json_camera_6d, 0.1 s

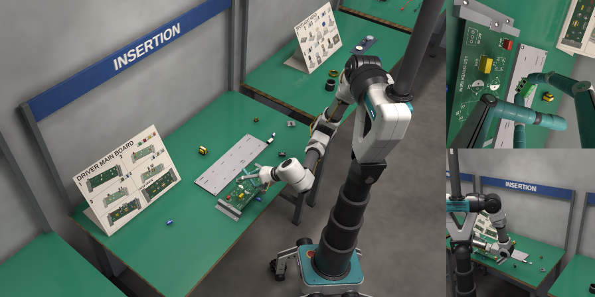R 82 147 1801, -61 22 76, -38 -93 -4, 46, tips 0 53 154, 17 8 202, -16 7 202. Base. Camera 1513, 0 -70 -71
{"arm": {"position": [0.082, 0.147, 1.801], "rotation": [-0.694, 0.308, -0.651, -0.377, -0.925, -0.036], "gripper": 0.046, "thumb": [0.000, 0.053, 0.154], "index": [0.017, 0.008, 0.202], "middle": [-0.016, 0.007, 0.202]}, "base": [0.000, 0.000, 0.000]}

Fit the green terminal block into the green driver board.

{"arm": {"position": [0.088, 0.195, 1.767], "rotation": [-0.619, 0.551, -0.561, -0.504, -0.825, -0.255], "gripper": 0.031, "thumb": [0.000, 0.053, 0.154], "index": [0.009, 0.006, 0.201], "middle": [-0.009, 0.006, 0.200]}, "base": [0.000, 0.000, 0.000]}
